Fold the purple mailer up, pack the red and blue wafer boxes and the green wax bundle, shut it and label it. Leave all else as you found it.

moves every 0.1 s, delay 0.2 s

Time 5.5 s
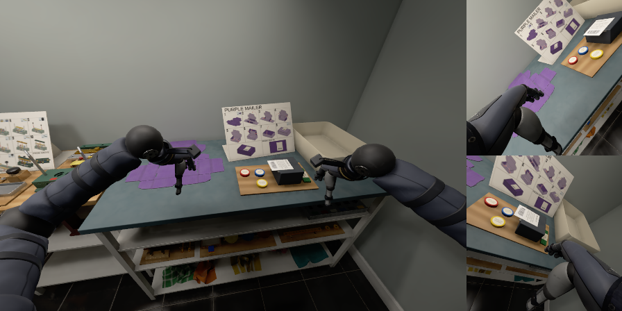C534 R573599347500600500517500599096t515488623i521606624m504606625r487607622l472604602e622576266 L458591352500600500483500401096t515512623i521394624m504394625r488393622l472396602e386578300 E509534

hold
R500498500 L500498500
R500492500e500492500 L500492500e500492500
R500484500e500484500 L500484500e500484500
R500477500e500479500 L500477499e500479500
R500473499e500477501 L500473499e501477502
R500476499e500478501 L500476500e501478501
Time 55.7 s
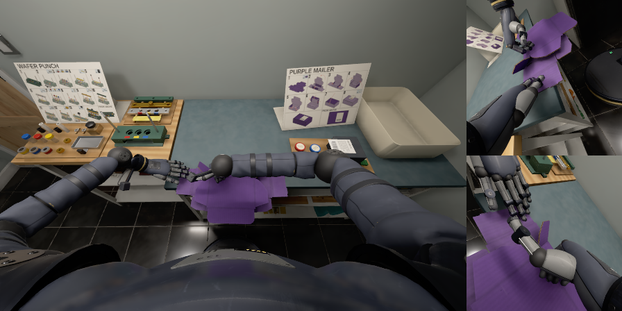C557 R480662323508597478465523591000t615544545i519534606m507533598r491536602l474538594e565598306 L421668326493600501402493482030t556396574i526356597m504346602r483356598l460378585e372593257 E500557

hold
Ri501510507
Lm502524520
Ri501509506
Ri500509505r499499500
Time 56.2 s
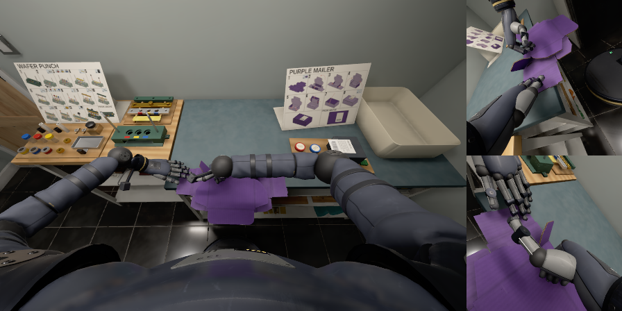C557 R480662322508597478465524591000t615544545i520535607m507533598r491536602l474538594e565598305 L421668326493600501402493482030t556396574i526356597m504347602r483356598l460378585e372593257 E500557

R502516499
Ri500508504
R502507501
R502496503498501499500i500507505r500500499
R502486504i500505505m499509509r501500500
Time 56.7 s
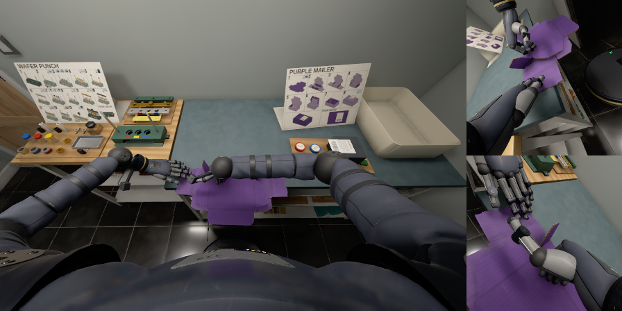C557 R480663321509597477465524591000t615544545i520536607m507534599r490535602l474538594e565598305 L421668326493600501402493482030t556396574i526356597m504346601r483356598l460378585e372593257 E500557

R501479502i500499502m499509509e503488507 Lm501525521
R499473495i499493498m499503504 L496510497
R499470486i499492495m500497498 L496509497m499525521
R499467480i498491491m500494495 L496508497m499525521
R498465478i498494493 L497508497m499525520
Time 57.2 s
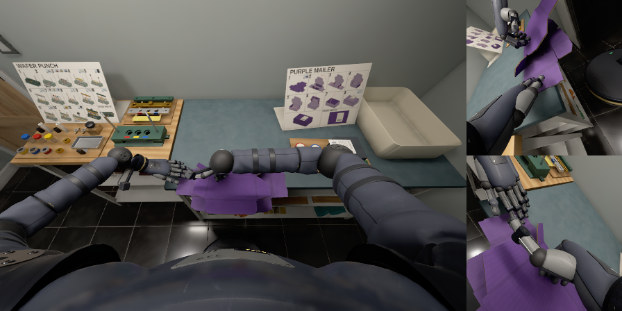C557 R481650318509597476466525591000t615544545i520535609m505543610r491535602l474538594e566593307 L421668326493600501402493483029t556396574i526356597m506347602r483356598l460378585e372593256 E500557

R499461482500500500500i499498496m500497498e497488508 L497507498
R500459489502501500500i501504502e497484510 L496507498m499524519
R501458500504502501500i502505504 L496507499m499523518
R502460510505503502500i501504504 L496506499m499522517
R502467523505503502500 L497505499m499521517
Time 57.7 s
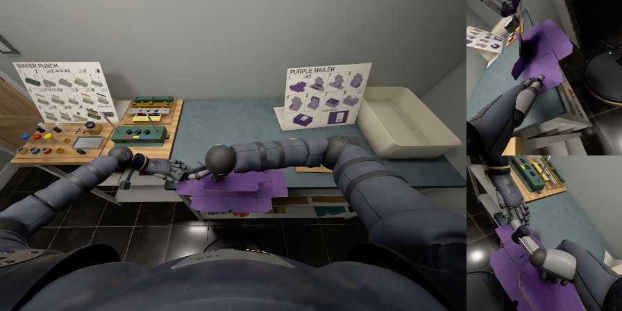C557 R481631310508597479467523592000t615544545i519532604m505538606r491535602l474538594e565589310 L422667326492600500402492483028t556396574i526356597m505349604r483356598l460378585e372592256 E500557

R501475533505502501500i500501501 L497505499m499520516
R501482541505502501500 L496505499m499519515
R500487545505503501500e506485505 L496504499
R500492546504503501500e505487504 Lm499517514
R500495545505502502500e504492502
